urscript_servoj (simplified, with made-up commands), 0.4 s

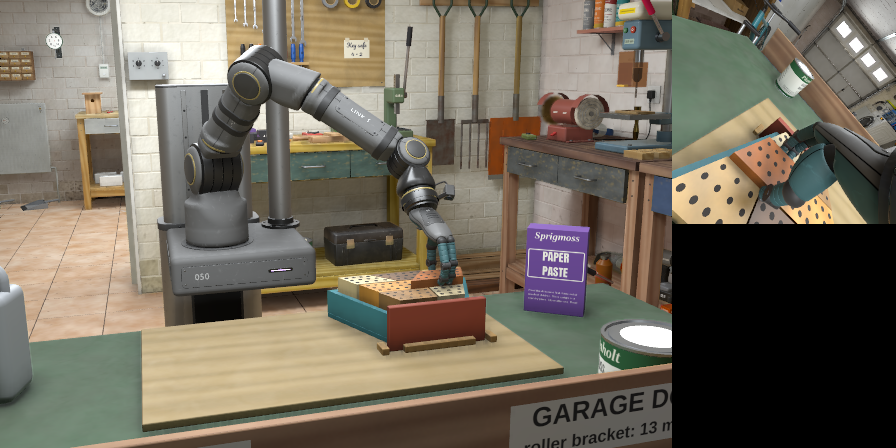R joints -16 39 41 97 -78 49 97, 458 337 941, 2 1 -100, 100 2 2, 43, tips 13 10 104, 18 66 105, 3 66 105. Torso joints 569. Base. Camera 1537 -127 1286, -94 25 -21, 26 97 -1
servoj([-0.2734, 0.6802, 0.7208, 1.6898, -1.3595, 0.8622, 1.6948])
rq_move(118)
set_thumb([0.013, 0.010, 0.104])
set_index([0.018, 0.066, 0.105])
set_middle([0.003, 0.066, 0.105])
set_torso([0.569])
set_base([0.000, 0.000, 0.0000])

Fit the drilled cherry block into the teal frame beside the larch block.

servoj([-0.2736, 0.6823, 0.7192, 1.6887, -1.3608, 0.8604, 1.6947])
rq_move(119)
set_thumb([0.013, 0.009, 0.104])
set_middle([0.003, 0.067, 0.105])
